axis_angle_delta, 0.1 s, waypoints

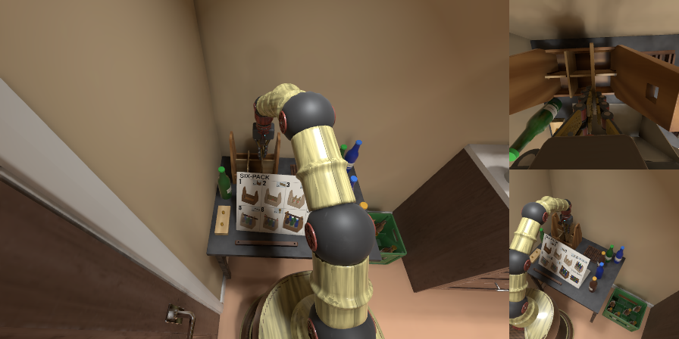R 736 15 965, 0 0 -100, -21 -98 0, 5. Base. Camera 54 179 1764, 60 -11 -80, -18 -98 0

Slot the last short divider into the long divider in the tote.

position: 0.0 0.1 -1.2; rotation: -0.16 -0.99 -0.03 0.1; gripper: 0.0
base: 0.1 0.0 0.0
